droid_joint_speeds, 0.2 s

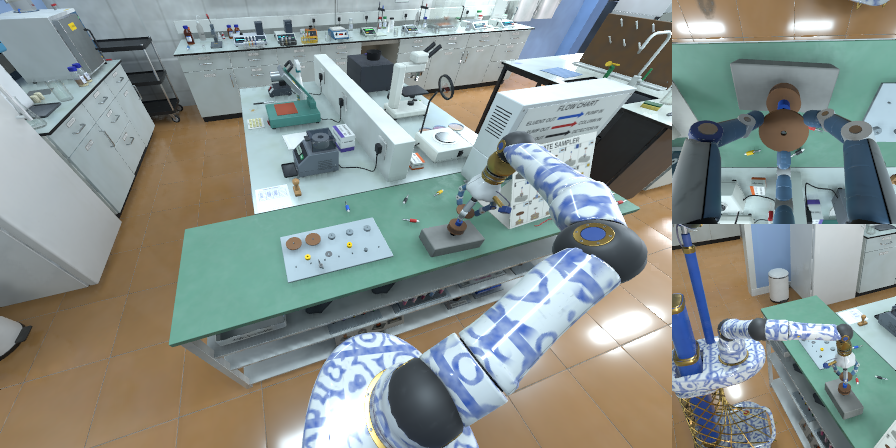R joints 70 58 68 69 -50 75 -80, 545 -339 171, 15 2 -99, 33 94 7, 52, tips 0 -34 146, 29 16 146, -30 17 146. Torso joints 508. Base. Camera 19 143 732, 67 -7 -74, -10 -99 0

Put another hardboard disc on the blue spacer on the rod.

[0.01, 0.02, -0.01, 0.03, -0.01, -0.04, 0.00, 0.74, 0.000, 0.000, 0.000, 0.000, 0.000, 0.000, 0.000, 0.000, 0.000, 0.000, 0.000, 0.000, 0.00]
